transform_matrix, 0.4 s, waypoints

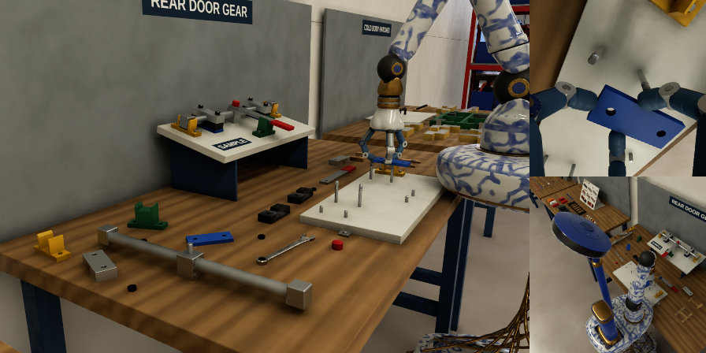R 347 159 82, 0 2 -100, -100 -1 0, 43, tips 0 -30 133, 26 14 133, -26 14 133. Base. Camera -28 1369 376, 51 -82 -26, -85 -53 0
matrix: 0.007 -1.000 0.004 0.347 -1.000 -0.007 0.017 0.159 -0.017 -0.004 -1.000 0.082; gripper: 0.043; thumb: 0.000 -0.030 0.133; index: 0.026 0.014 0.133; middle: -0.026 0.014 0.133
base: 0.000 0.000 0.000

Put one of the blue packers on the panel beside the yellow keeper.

matrix: -0.002 -1.000 -0.013 0.381 -1.000 0.002 0.009 0.130 -0.009 0.013 -1.000 0.078; gripper: 0.029; thumb: 0.000 -0.027 0.132; index: 0.018 0.012 0.130; middle: -0.018 0.013 0.130
